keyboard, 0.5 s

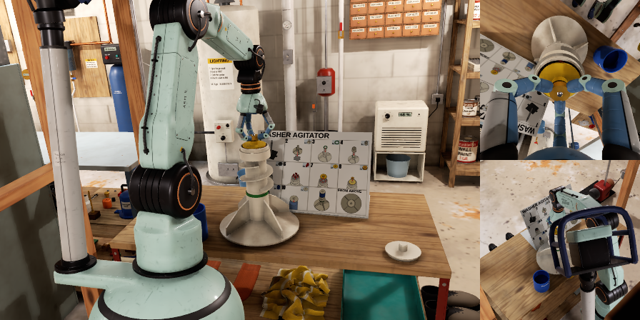R 16 372 1231, 0 100 0, -96 0 27, 24, tips 0 -20 131, 17 10 132, -17 10 131. Base. Camera 1409, -2 33 94, 100 7 0

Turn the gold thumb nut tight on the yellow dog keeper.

> e64 x15 thumb 0 1 -1 index -1 -1 -1 middle 3 -2 -2
